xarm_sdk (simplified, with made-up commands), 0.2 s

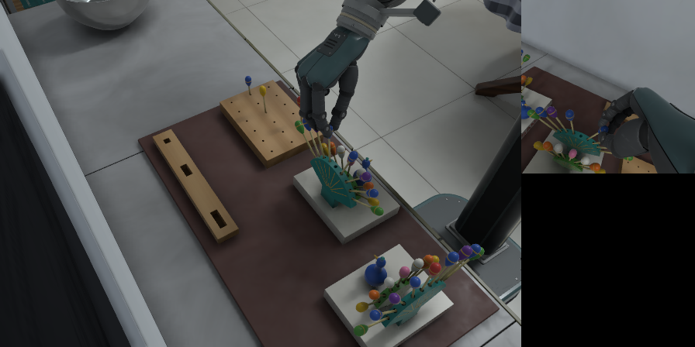R 554 -71 1064, 9 28 -96, 100 -2 9, 1, tips 15 39 124, 24 58 125, 6 53 124, -10 43 56, -22 42 51. Base. Camera 905 301 1585, -32 -52 -79, -85 53 0
arm.set_servo_cartesian([553.9, -70.7, 1063.8, 174.9, -16.4, 90.3])
arm.set_gripper_position(9)
arm.move_thumb(15.1, 39.2, 123.8)
arm.move_index(24.3, 57.7, 125.3)
arm.move_middle(5.7, 52.7, 124.5)
arm.move_ring(-9.8, 42.9, 55.8)
arm.move_little(-21.9, 42.2, 50.7)
base.move(0.0, 0.0, 0.0)

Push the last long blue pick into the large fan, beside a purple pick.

arm.set_servo_cartesian([553.9, -71.4, 1060.8, 175.1, -16.3, 90.2])
arm.set_gripper_position(0)
arm.move_thumb(16.6, 46.7, 121.3)
arm.move_index(22.4, 50.7, 122.8)
arm.move_middle(6.0, 51.2, 123.5)
arm.move_ring(-9.9, 43.2, 55.6)
arm.move_little(-21.5, 42.2, 50.6)
